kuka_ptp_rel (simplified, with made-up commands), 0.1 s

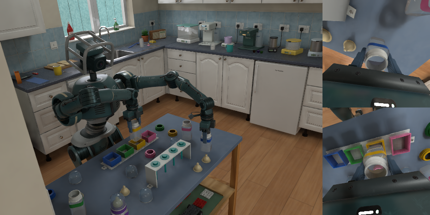R joints 117 4 -102 115 -69 71 -75, 279 47 126, 1 0 -100, 1 100 0, 55. L joints 102 24 -123 49 117 -77 36, 621 258 75, 0 0 -100, -28 96 0, 55. Torso joints 373. Base. Camera 1285 -835 867, -61 67 -42, 76 65 -6

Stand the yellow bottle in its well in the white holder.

R: PTP_REL {A1 -0.33, A2 -0.18, A3 -0.32, A4 -0.08, A5 -0.44, A6 -0.25, A7 -0.15}
R: GRIP(52.0)
L: GRIP(52.0)
